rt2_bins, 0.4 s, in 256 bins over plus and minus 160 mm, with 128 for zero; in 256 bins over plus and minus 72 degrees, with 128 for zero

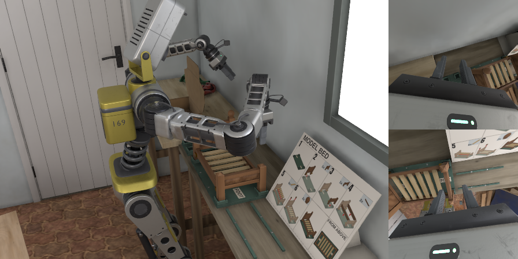R 405 -221 257, -1 0 -100, 7 -100 0, 42. L 500 294 316, 56 -32 -76, -50 -87 0, 33. Base. Camera -134 -1393 933, 22 87 -44, 96 -28 -6

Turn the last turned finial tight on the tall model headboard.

0 147 75 132 128 128 147 157 128 128 128 128 128 128 179 128 128 128
